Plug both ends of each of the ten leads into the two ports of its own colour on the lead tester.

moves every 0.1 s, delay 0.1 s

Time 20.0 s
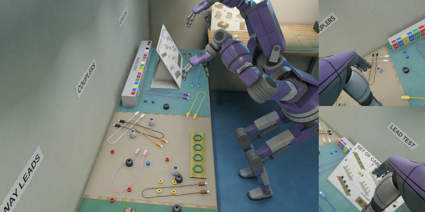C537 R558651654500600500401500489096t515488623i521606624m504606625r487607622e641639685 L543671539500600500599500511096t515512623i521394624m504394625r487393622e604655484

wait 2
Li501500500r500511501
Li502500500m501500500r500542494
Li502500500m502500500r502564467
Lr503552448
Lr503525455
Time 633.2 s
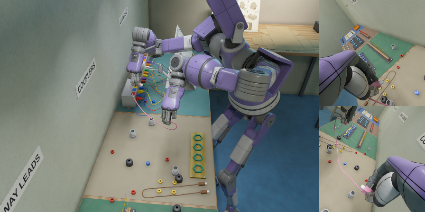C537 R472671529499600499467499405008t515534624i523558625m506557625r490543555e494666611 L504672461498600498533503594008t515466624i524443626m507442625r490457556e568616434

B490478480
B493485487
Lt502485495 B497492493
hold
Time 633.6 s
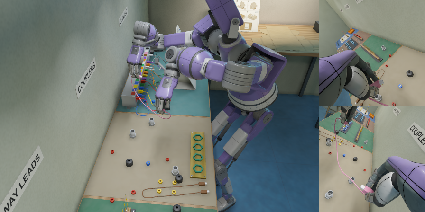C537 R471671543499600499463499407008t515534624i523558625m506557625r490543555e497666623 L501672473498600498537503593008t515466624i524443626m507442625r490457556e563615444

B500499499
B499498498
B498497497
B498496496
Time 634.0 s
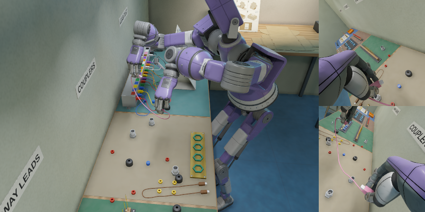C537 R471671544499600499463499407008t515534624i523558625m506557625r490543555e497666624 L500672474498600498538503593008t515466624i524443626m507442625r490457556e562616444

B498495496
B498494495
B497493494
B497492493
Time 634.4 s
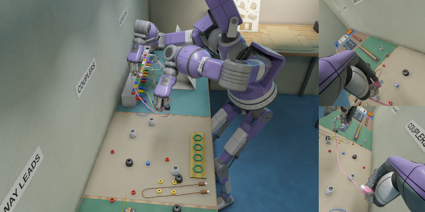C537 R471671548499600500462499408008t515534624i523558625m506557625r490543555e498666628 L499672478498600498539503592008t515466624i524443626m507442625r490457556e561616447

B496491493
B496491492
B496491492
B496491491
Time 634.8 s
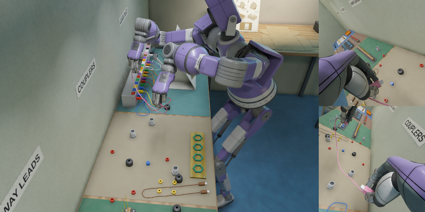C537 R471671555499600499460499409008t515534624i523558625m506557625r490543555e500666634 L497672484498600498541503591008t515466624i524443626m507442625r490457556e558616452

B496490491
B496490491
B496489491
B496489491
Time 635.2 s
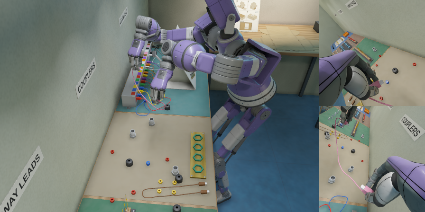C537 R471671563499600499457499410008t515534624i523558625m506557625r490543555e502666641 L495672491498600498543503590008t515466624i524443626m507442625r490457556e556616458

B496489490
B495490491
B495490491
B496491492
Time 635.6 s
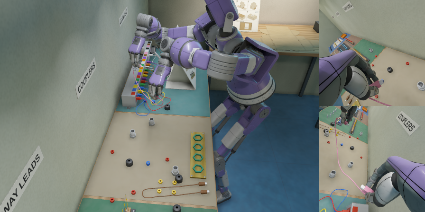C537 R471671571499600500455499411008t515534624i523558625m506557625r490543555e504666649 L494672499498600498546503589008t515466624i524443626m507442625r490457556e553616464

B497491492
B497491492
B497492492
B497493493
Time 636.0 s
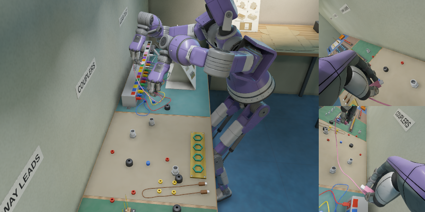C537 R471672577499600500453499412008t515534624i523558625m506557625r490543555e506666655 L492672505498600498548503588008t515466624i524443626m507442625r490457556e551616469

B497494494
B497494495
B498495496
B498496497
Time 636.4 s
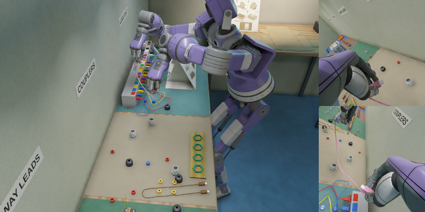C537 R472671582499600500452499413008t515534624i523558625m506557625r490543555e508666659 L492672509498600498549503587008t515466624i524443626m507442625r490457556e550616472

B499497498
hold
hold
B500500499
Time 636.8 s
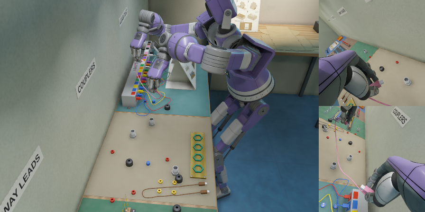C537 R472671583499600500451499413008t515534624i523558625m506557625r490543555e508666660 L492672511498600498549503587008t515466624i524443626m507442625r490457556e549616473

hold
B499499499
hold
B499498499
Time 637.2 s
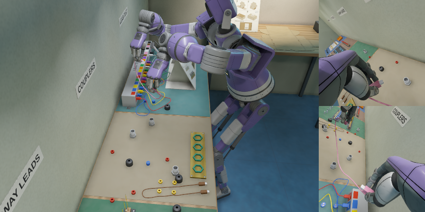C537 R472671584499600500451499413008t515534624i523558625m506557625r490543555e509666660 L492672511498600498550503587008t515466624i524443626m507442625r490457556e549616473

B499498498
B499498498
B499497498
B499497497
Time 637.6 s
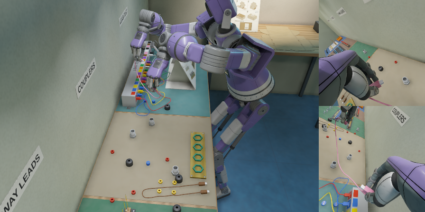C537 R472671585499600500451499413008t515534624i523558625m506557625r490543555e509666662 L491672513498600498550503587008t515466624i524443626m507442625r490457556e549616475

B499497497
Lt503486496i498508497 B499497497
B499496497
B498496496
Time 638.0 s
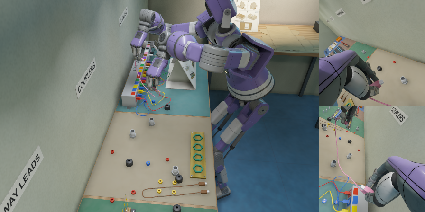C537 R472671588499600500450499414008t515534624i523558625m506557625r490543555e510666664 L491672515498600498551503586008t515466624i524443626m507442625r490457556e548616477

B498496496
B498496496
B498495496
Lt502485495i499508497m499506498 B498495496
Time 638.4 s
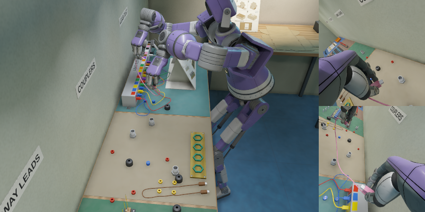C537 R473671591499600500449499414008t515534624i523558625m506557625r490543555e511666667 L490672518497600498552503585008t515466625i523443626m507443625r490457556e547616479

B498495496
B498495496
B498495495
B498495495
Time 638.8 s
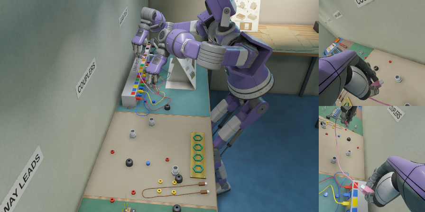C537 R473671595499600500448499415008t515534624i523558625m506557625r490543555e513666670 L490672522497600498553503585008t515466624i524443626m506442626r490457556e546616482

B498495495
B498494495
B498494495
B498495495
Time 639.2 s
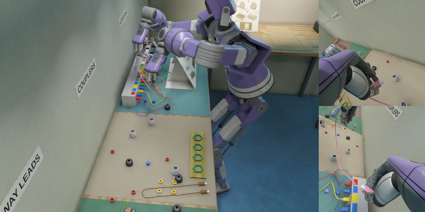C537 R474671600499600500446499416008t515534624i523558625m506557625r490543555e514666674 L489672526497600498554503584008t515466624i524443626m506442626r490457556e545616485

B497495496
B497495496
B498495496
B498495495
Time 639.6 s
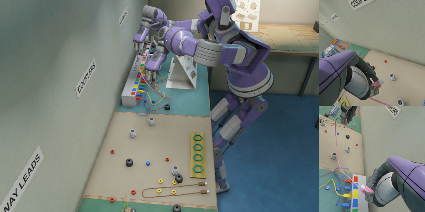C537 R474671604499600500445499416008t515534624i523558625m506557625r490543555e516666677 L489672530497600498555503583008t515466624i524443626m506442626r490457556e544616488

B498495495
B498495496
B498495496
B498496496
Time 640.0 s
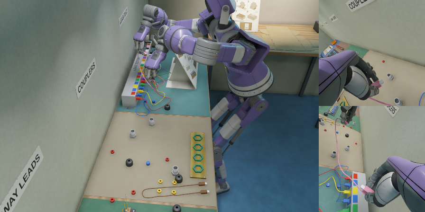C537 R475671607499600500444499417008t515534624i523558625m506557625r490543555e517666681 L489672533497600499556503583008t515466624i524443626m506442626r490457556e543616491

B499496496
B499496497
B499496497
Lt501486495m500506497 B498497497
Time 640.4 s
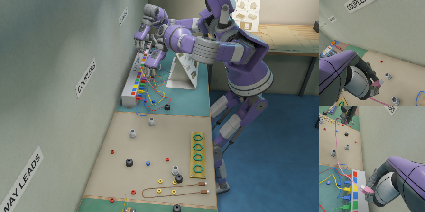C537 R475672610499600500444499417008t515534624i523558625m506557625r490543555e518666683 L488672536497600499557503582008t515466624i524443626m506442626r490457556e543616493

B498497497
B499497498
B499498498
B499498498
